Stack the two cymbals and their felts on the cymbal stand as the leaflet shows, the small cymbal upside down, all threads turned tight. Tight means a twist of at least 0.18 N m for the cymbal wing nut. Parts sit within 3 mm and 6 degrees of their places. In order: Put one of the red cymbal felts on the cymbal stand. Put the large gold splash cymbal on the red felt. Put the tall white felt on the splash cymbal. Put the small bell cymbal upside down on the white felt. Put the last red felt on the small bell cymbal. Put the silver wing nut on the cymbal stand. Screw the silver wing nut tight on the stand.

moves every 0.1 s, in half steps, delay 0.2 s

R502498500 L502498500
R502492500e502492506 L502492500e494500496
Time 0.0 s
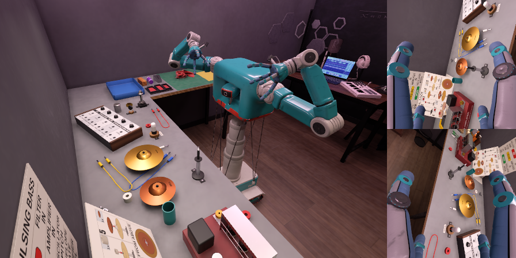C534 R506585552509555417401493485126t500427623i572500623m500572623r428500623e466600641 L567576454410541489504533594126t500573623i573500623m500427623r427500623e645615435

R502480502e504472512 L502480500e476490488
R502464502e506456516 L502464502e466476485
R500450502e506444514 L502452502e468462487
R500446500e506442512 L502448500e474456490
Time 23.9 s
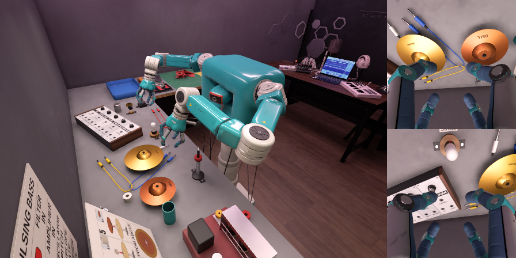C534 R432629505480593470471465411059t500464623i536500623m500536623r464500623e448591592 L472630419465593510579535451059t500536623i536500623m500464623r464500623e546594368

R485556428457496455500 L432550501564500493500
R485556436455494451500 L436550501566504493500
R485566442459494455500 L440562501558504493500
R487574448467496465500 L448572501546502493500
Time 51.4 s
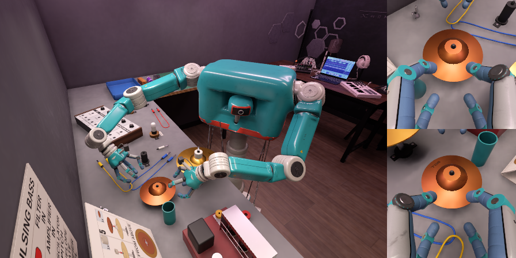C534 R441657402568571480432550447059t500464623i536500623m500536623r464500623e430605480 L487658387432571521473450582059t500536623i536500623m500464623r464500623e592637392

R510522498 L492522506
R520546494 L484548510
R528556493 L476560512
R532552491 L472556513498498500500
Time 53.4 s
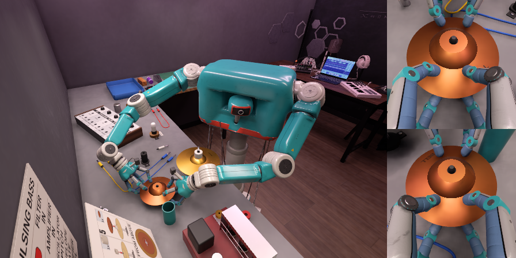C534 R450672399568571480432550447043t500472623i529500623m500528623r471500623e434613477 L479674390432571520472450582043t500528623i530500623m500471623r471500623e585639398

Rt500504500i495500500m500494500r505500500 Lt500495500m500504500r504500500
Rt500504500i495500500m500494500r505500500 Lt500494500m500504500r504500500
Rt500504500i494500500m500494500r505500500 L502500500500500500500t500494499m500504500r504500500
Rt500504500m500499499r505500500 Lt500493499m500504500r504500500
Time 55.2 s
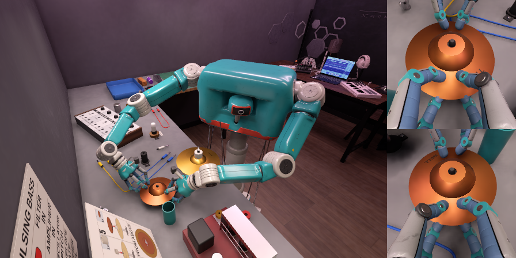C534 R450671399568570479432550446025t500486625i519500626m500525625r475500625e434613477 L479673391431569521474449582021t500516624i515500618m500482622r479500623e586639398

R500488502500498500500t500515491i477500487m500479490r522500489 L500490498498500498500
R500458502500498496500t500514492i479500489 L502458498500498502500
R500428502498498488500t500510495i483500492r521500490 L502428498502498512500e514494482
R502416504494498480500m500481491 L506416500504498522500
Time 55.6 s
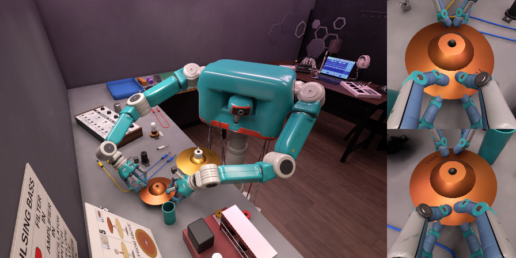C534 R449667399571568479434552446017t500492622i514500622m500522624r477500624e433612478 L479669391429567522474447581019t500515623i514500618m500483622r479500623e586639398

R500420502492498474500 L506418500507498528500
R498428502491498470500 L504426498507498530500t500491496i502500501m500506497r511500495
R500432502491498468500e500492492 L504430498507498530500
R502432502491498468500 L508430500509496532500t500495497i505500501m500502498r505500497
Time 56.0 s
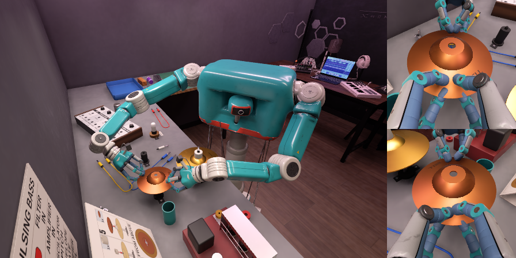C534 R449650399583551476446561442008t500496620i509500621m500518622r481500623e432610478 L479652390417550524485439578009t500511622i514500618m500488620r484500621e591642396

R508428504491498470500 L514426504509496532500t500494497i502500500m500504498r506500497
R518424506491496470500 L522422506509498530500t500494497i499500500m500506497r507500497
R530422507494496476500e496510518 L534420509506498524500t500494497i496500499m500508496r508500496
R546424511496498486500t500505497i489500493m500491495r512500494e493516530 L550426513502496514500
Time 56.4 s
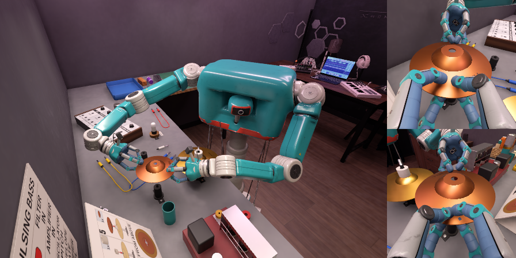C534 R451634400593527475463568437004t500496620i508500621m500514621r485500622e432609478 L481636391407528525500432573006t500508620i517500619m500488620r487500620e595646399

R560434515498498496500e491514536 L564436519500498506500t500493497i496500498m500508496r509500496
R572448519 L576448523500498502500
R580466519500498500500 L584466522i498500499
R586480520 L588480522500498500500m500508496
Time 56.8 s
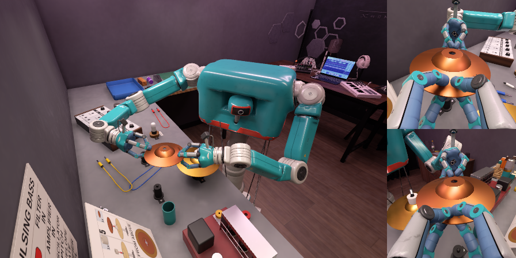C534 R464620402595521476468569435004t500496620i508500621m500513620r486500621e430612486 L494622394405521523502431572004t500507621i512500617m500490619r488500620e604649399

R586490520500498500500 L588490524
R584496520 L586496524498498500500
R572498517500498500500 L574498521
R554498513 L554498515
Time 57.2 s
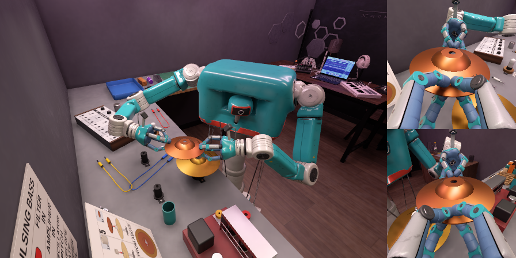C534 R483617407595520478470569434003t500496620i508500621m500513620r486500621e430615490 L513620399405520521501431572004t500507621i512500617m500490620r488500620e619654402

R532500507 L532498509
R512500504 L514498504
hold
hold
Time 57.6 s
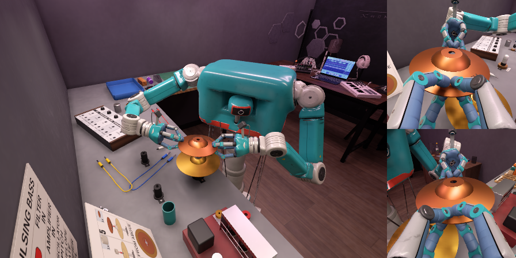C534 R491617409596520479471569434003t500496620i508500621m500513620r486500621e430617491 L521620401404520521501431572004t500507621i512500617m500490620r488500620e626655405

R500498502 L500496502
B496500496
B485500484
R504496506500500502500 B474501471
R504492512 B473500469
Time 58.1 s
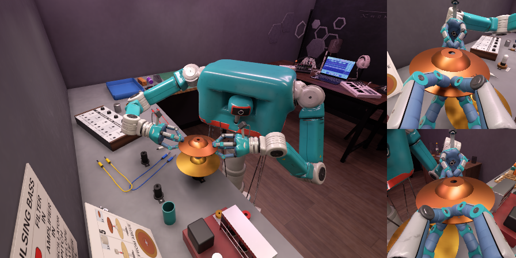C534 R491618410595520478470569434003t500496620i508500621m500513620r486500621e432617496 L521620402405520522502430572004t500507621i512500617m500490620r488500620e626655406

B482498478
Rm500493496 B490498482
B488498479
B484499473
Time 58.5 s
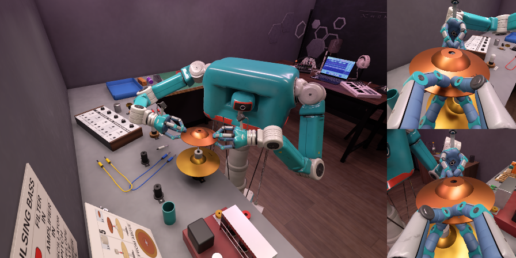C534 R492617425593521471465569436003t500496620i508500621m500513620r486500621e437617512 L521619415406520529507431572004t500507621i512500617m500490620r488500620e625655409

B486498475
hold
R494502492
hold
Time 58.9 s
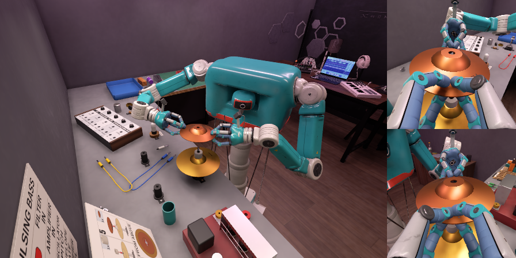C534 R492617434592521466462568438003t500496620i508500621m500513620r486500621e442617523 L521619423408520534511431572004t500507621i512500617m500490620r488500620e624655411

Lt500493496r509499496
Lr509499496
Lr509499496
R498500496 Lr508499495
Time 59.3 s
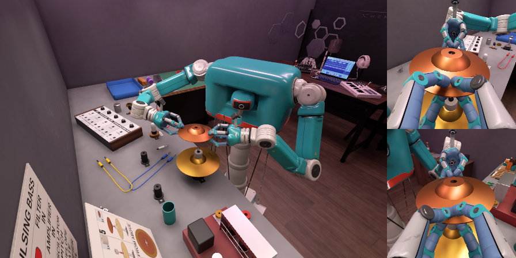C534 R491617433592521465461569439003t500496620i508500621m500513620r486500621e442617523 L519620422408520535512431571004t500507621i512500617m500490620r488500620e623655410

Lr508499495
Lr508498495
Lr508498495
R500488494498492492500m499493497r512499494 L504490504502492508500r508498496 B500500500
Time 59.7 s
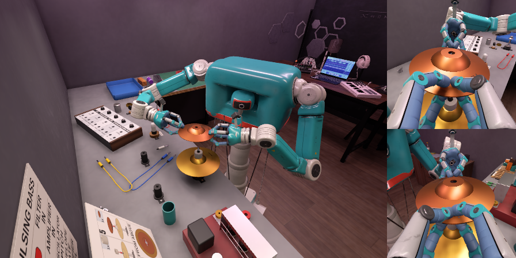C534 R490618433592521465461569439003t500496620i508500621m500513620r486500621e442617523 L519620421408520535512431571004t500507621i512500617m500490620r488500620e623655410

R502468480491476472500m499493497r512499494 L512470510509474528500r508498496
R503458472475466466500m499493497r511499494e542542409 L518460514495466540500r508498496
R508470480444472489500m499494497r510499494e545542423 L518468510457476533500r508498496
R508484488418484510500m499495497r509499494e533528451 L512482504422486521500r507498496
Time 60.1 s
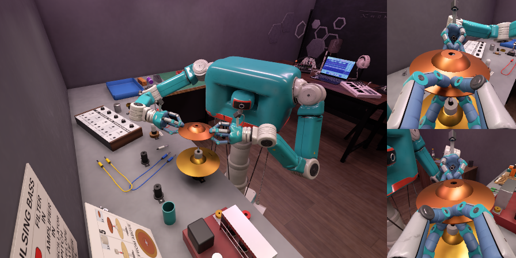C534 R490613430597507476478569431002t500496620i508500621m500512620r487500621e446622512 L520616422403507523512430571003t500507621i512500617m500490619r489500620e625661422

R506492492408492514500m499495497r509499495e525520470 L506492502406492516500r507498496
R504496494406496514500r509499496 L506494502404496512500r507498496
R506496498404498514500m499495498r508499496 L506494502404496512500r506498496
R504496498404500514500 L504496502404496512500r506498496
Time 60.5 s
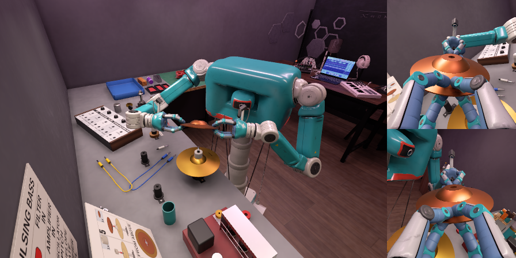C534 R491610427599499487487516402002t500496620i508500621m500511620r488500620e453627503 L522612423401500513513484598002t500507621i512500617m500491619r490500620e632657414

R502498498402500514500 L502496502404498512500r506498496
R502498500404500514500e514512490 L502496502406498512500r507498496
R502496502404500514500 L502498502406498512500r506498497
R502496502404500514500 L500496504404498512500t500493496r506498497
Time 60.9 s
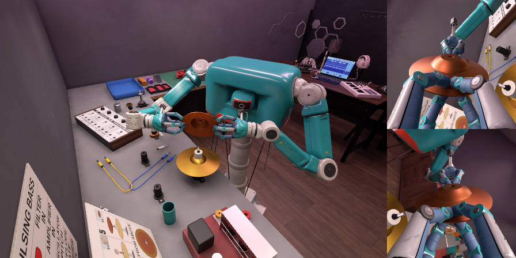C534 R492610427599500488489445417002t500496620i508500621m500511620r488500620e458631500 L523612423401500512510555583002t500507621i512500617m500491619r489500619e637648401

R502498502404500514500e518512490 L500496504404498512500m501506497r506498497
R502498502404500514500 L500498504404498512500m501506497r507498497
R502496502404500512500t500506496r508499495 L500498504404498512500m501506497r507498497
R504504502404500512500r508499495 L500504504406498512500m501506497r507498497e503450460
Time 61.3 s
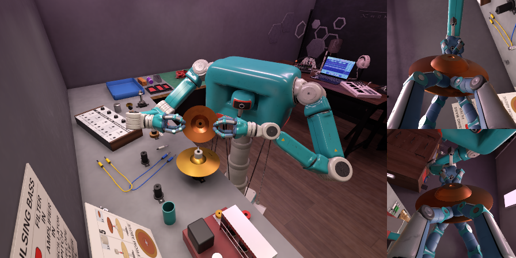C534 R492610427599500488497403476002t500496620i508500621m500511620r488500620e462634498 L523612423401499512502597524002t500506621i512500617m500491619r489500619e639638391

R504524500404500514500m499496498r508499496 L500524502406498512500m501506497r506498496
R502548500412500512500r508499496e520522504 L498548500414498510500m501506497r506498496
R502570502428500509500r508498496e510520516 L498568502430498507500m501505497r506498497
R504574502450502507500r508498496e502516520 L500574502452500507500m501505497r506498497
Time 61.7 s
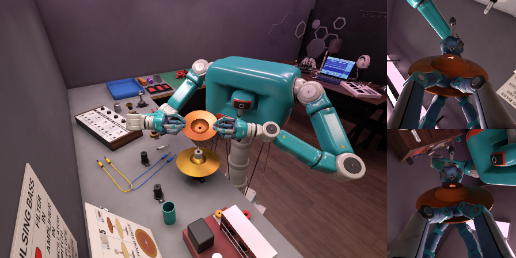C534 R492614427599500488506411546002t500496620i508500621m500511620r488500620e466638496 L523616422401500512494589454002t500506621i512500617m500491619r490500619e640631385

R504562502476502504500r508498496e502512514 L500560502476500504500m501505497r506498497
R504540500r508498496e504508506 L500538502m501505497r506498497
R502516500500500500500r508498496 L498516502m501505497r506498497
Rr508498496 L498502500m501505497r506498497
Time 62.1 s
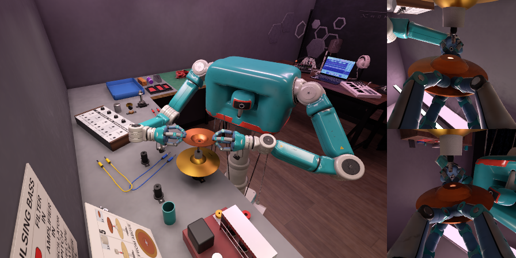C534 R492629427599500487509430571002t500496620i508500621m500511620r487500620e467640499 L523631423401500512491571430001t500506621i512500617m500491619r490500619e644637391

Rr508498496 Lm501505497r506498497
Rt500507496r508498496 Lm501505497r506498497
R502500500r508498496 L498498500m501505497r506498497
R500506496r508498496 L496504496m501505497r506499497
R500508494m499496498r508498496 L496506494m501505497r506499497
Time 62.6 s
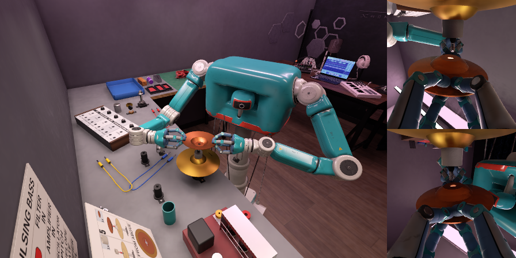C534 R492630427599500487509430571002t500496620i508500621m500511620r487500620e467641499 L523633423401500512491571430001t500506621i512500617m500491619r490500619e644638392

Rm499496498r508498496 L498502496m501505498r506499497
Rm499496498r508498496 Lm501505498r506499497
Rr508498496 Lm501505498r506499497
Rr508498496 Lm501505497r506499497
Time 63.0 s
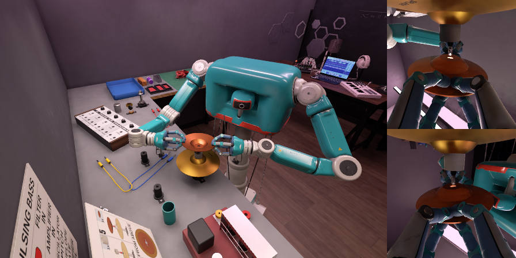C534 R491632426599500487509430571002t500496620i508500621m500511620r488500620e468640498 L523634422401500512491571430001t500506621i512500617m500491619r490500619e644638392

Rt500507495r508498496 Lm501505497r506499497
R502496500r508498496 L498496502m501505497r506499497
R502502502m499497498r508498496 L498502502m501505497r506499497
R502516502m499497498r508498496 L498516502m501505497r506499497
R502528502t500505498m499496498r509498496 L498528502m501505497r506499497
R502532500r509498496 L500532502m501505497r506499497
R504528500r509498496 L500526502m501505497r506499497
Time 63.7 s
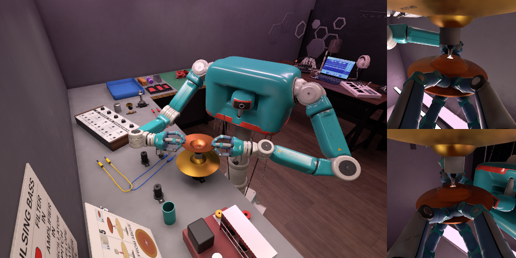C534 R491635426599500487509430571002t500496619i508500621m500511620r488500620e468641498 L522637422401500512491571430001t500506621i512500617m500492619r490500619e645641395

Rt500506497m499496498r508498496 L498514500m501505497r506499497
R504502502t500506496m499496498r508498496 Lm502505497r506499497
Rm499496498r508498496 Lm502505497r506499497
Rm499496498r508498496 Lm502505497r506499497
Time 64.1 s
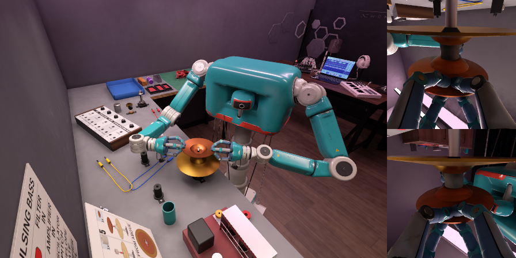C534 R491640426599500487509430571002t500496620i508500621m500511620r488500621e469641498 L522642422401499512491571430001t500506620i512500617m500491619r490500619e646643398

Rt500503498i494500496m500497498r505499497 Lt500496497m501503498r504499498
R502498502t500501500i499500500m500499500r501500500 L500498500t500499500m500501500r501500500
R500496502t500499500i501500500m500501500r499500500 L502498500t500501500i501500500m500499500r499500500
Rt500497500i502500500m500503500r497500500 Lt500503500i503500500m500498500r497500500
R498496502t500496500i503500499m500504500r496500500 L504496502t500504500i504500501m500496500r496500500
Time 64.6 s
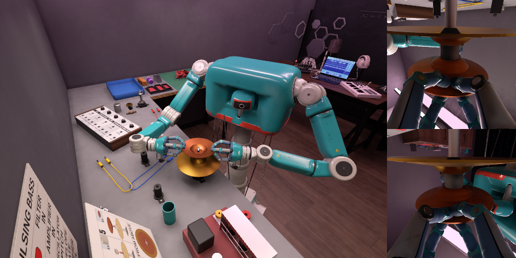C534 R491640426599500487509430571003t500495620i509500621m500512620r487500621e469641498 L522642422401499512491571430003t500507621i512500617m500491619r489500620e646643398

R496498502t500490501i506500500m500508501r493500501 Lt500509501i509500502m500492501r493500501
R484496504502500502500t500480502i513500501m500514502r487500501e484488502 L516498496500500496500t500521501i519500504m500482503r483500502
R456494509510500506500t500481502i513500502m500511502r490500502e462470507 L542498483502500490500t500520501i517500504r486500502
R434490515522504514500t500488502i511500502m500506502e450460513 L553498471504498478500t500513501i512500504m500488503r489500502
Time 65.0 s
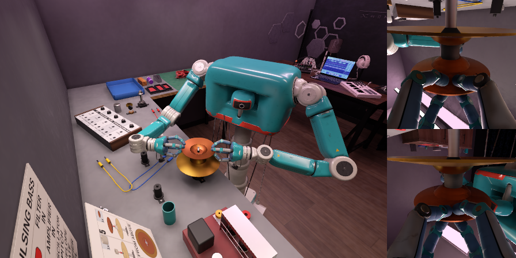C534 R490640426599500488509430571016t500488621i513500621m500517621r482500621e467640498 L523642422401500512491571430015t500514621i517500618m500485620r484500620e647642397

R432482523536508525500t500497501m500502501r498500501e446460525 L539498457503496458500i504500502e516382418
R438478527549512533500m500501501e447458533 L521498446503496442500i500500501m500497501r497500501e482352404
R444478527555520537500 L511500442503492434500e462352419
R450476525555524537500 L509500446503488434500e449368441
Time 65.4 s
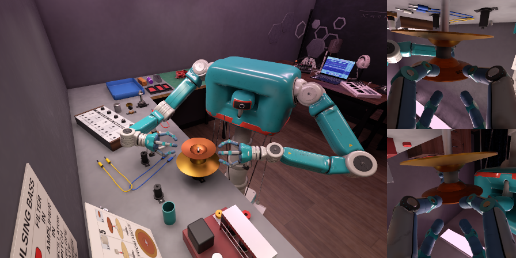C534 R477638429597517485523418553039t500473623i525500623m500526623r474500623e456631503 L533643413403523510510572432046t500531623i531500623m500471623r471500623e651619381

R454476527555530537500 L511500452503486436500m500499500e445384457
R456478527553538539500 L511502452501482442500e443402471
R456478525549542537500 L511502454501480450500e450428483
R458478523547548535500 L513500456501480456500
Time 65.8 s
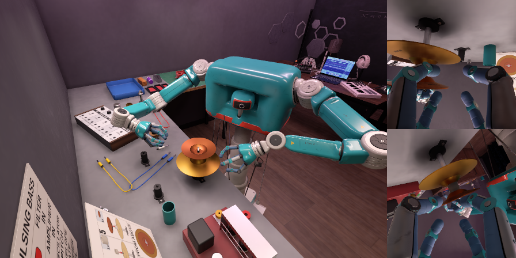C534 R465635435583552481554416509039t500474623i526500623m500526623r474500623e446621512 L536644400425566502550559436047t500531623i530500623m500470623r470500623e640593372

R460478523543552535500 L517502456503482466500
R460480523537556535500 L521502456506482476500
R460480525531560535500 L525502456508482482500
R460480525525562534500 L527502459510484484500
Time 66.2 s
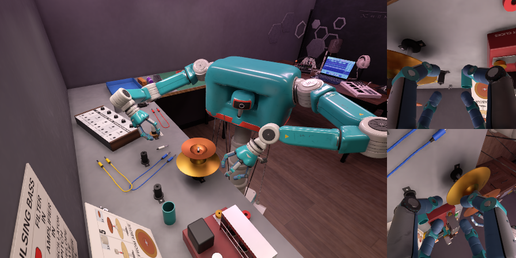C534 R455631440556579476569439460039t500474623i526500623m500526623r474500623e440610520 L540646389448585494574541446047t500531623i530500623m500470623r470500623e635584370

R458480525519566534500 L529506459512484482500
R458480525513568534500 L531510457514484478500
R456480527507568532500 L531520461513482472500
R453480529501568532500 L529534465511482468500
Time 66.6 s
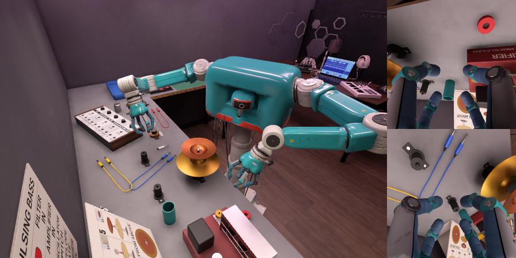C534 R444628445519594472552466421039t500474623i526500623m500526623r474500623e437602528 L547648379462592495585533460047t500531623i530500623m500470623r470500623e637582371

R445478531495568532500 L523552472509482462500
R439476533489566530500 L516566480507482458500
R441478531488546522500 L508568488503488470500
R449480529492524512500 L504560496502494484500e464526501
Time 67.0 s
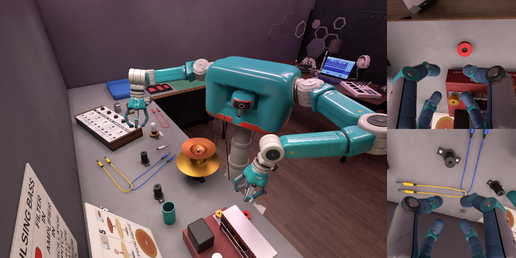C534 R432624451480594471513473405039t500474623i526500623m500526623r474500623e436597536 L553657372488599500596512475047t500531623i530500623m500470623r470500623e627585370

R472486519498510504500 L504534500500496492500
R492494506
R500498500500500500500 L500498500
hold
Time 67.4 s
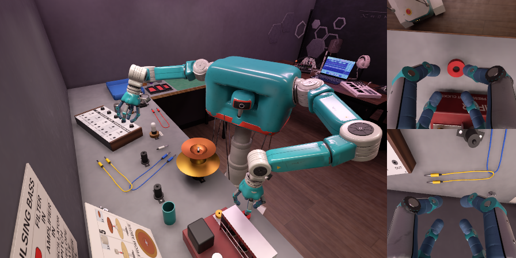C534 R423621455468590471498469405039t500474623i526500623m500526623r474500623e436595540 L554668371500600501598500480047t500531623i530500623m500470623r470500623e622589370

hold
R502496502
R502496502
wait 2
L506528494
L508558488
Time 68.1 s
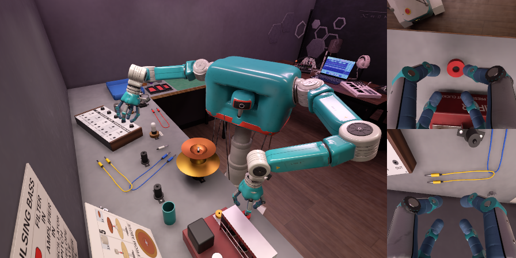C534 R423621455468590471499469405039t500474623i526500623m500526623r474500623e436595540 L554668371500600500598500480047t500531623i530500623m500470623r470500623e622589370

L506560492
L502544498
L500524502498500502500
hold
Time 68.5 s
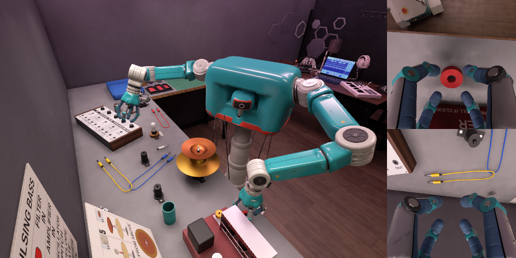C534 R423621455468590471499469405039t500474623i526500623m500526623r474500623e436595540 L555679369500600501598500479047t500531623i530500623m500470623r470500623e621596370

R502496502
hold
Lt500497501i497500501m500504500r503500501
Lt500489500i489500500m500512500r511500500
Lt500489500i489500500m500512500r512500500
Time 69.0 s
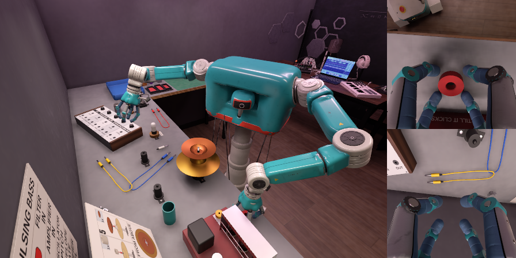C534 R423620455468590471499469405039t500474623i526500623m500526623r474500623e436595540 L555681369500600500598500479047t500530623i530500623m500470623r470500623e621596370

Lt500488500i489500500m500508500r508500500
Lt500497499i495500498m500505498r505500498
Lt500495497i491500495m500510495r510500495
L500496502t500492495i487500493m500514493r514500493
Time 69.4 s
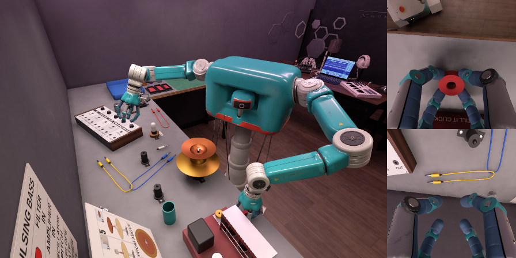C534 R423620456468590471499469405039t500474623i526500623m500526623r474500623e436595540 L555680369500600499598500479030t500522624i522500624m500478624r478500624e621596370

L500464504500502502500m500512494r513500494
L498424504498504502500i489500496r512500495
L494400512494508506500t500493497m500511495
L490392520488512510500e518434496
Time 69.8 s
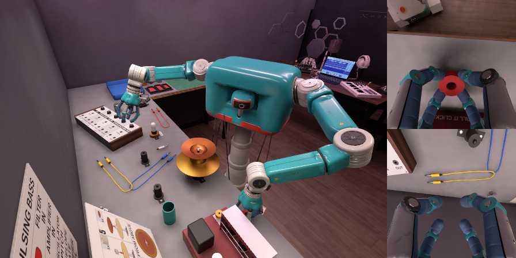C534 R423620455468590471499469405039t500474623i526500623m500526623r474500623e436595540 L555676369499600499598501478028t500521622i521500622m500480622r480500622e623592370

L481394532482516516500
L469404545480518518500
L457420559482520520500
L447440571486522518500
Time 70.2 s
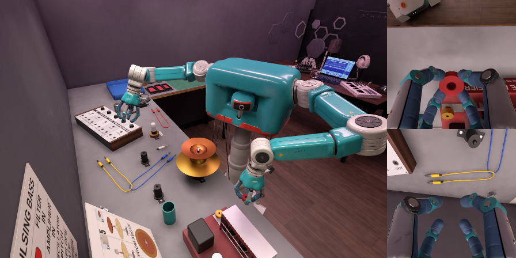C534 R423621455468590471499469405039t500474623i526500623m500526623r474500623e436596539 L551653374489599490595507468028t500521622i521500622m500480622r480500622e626579370

L437452579492522510500
L435460579500522502500
L433464581508522492500
L433464579512522482500
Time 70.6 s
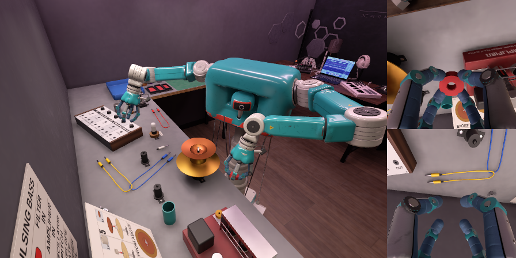C534 R423620455468590471499469405039t500474623i526500623m500526623r474500623e436596539 L538641389477596484587513453028t500521622i521500622m500480622r480500622e614576371

L431462579512522476500
L431464581512520476500
L433464581510516478500e397480554
L437466577508514482500
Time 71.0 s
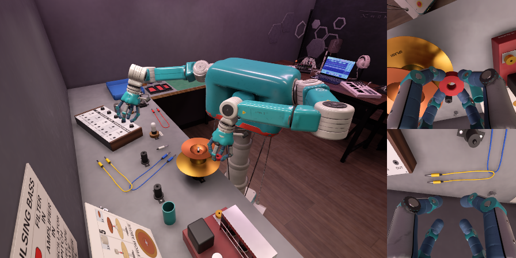C534 R423620455468590471499469405039t500474623i526500623m500526623r474500623e436596539 L522633407489599495579506440028t500521622i520500622m500480622r480500622e590573378

L449472563504510490500
L465480547
L482486522
L496494506
